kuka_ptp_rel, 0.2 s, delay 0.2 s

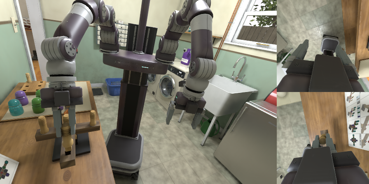R joints -3 52 23 48 18 36 -40, 677 -117 1060, 36 20 -91, 50 -86 1, 23. L joints 8 38 24 78 0 40 -8, 515 252 1038, 0 0 -100, 0 -100 0, 94. Torso joints 856. Base. Camera 932 73 1351, -89 -2 -45, -10 98 15

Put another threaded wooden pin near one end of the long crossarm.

R: PTP_REL {A1 0.20, A2 2.09, A3 -0.70, A4 -1.44, A5 0.01, A6 0.56, A7 -0.06}
R: GRIP(0.0)
L: PTP_REL {A1 0.04, A2 -0.06, A3 0.03, A4 0.07, A5 0.02, A6 -0.05, A7 -0.05}
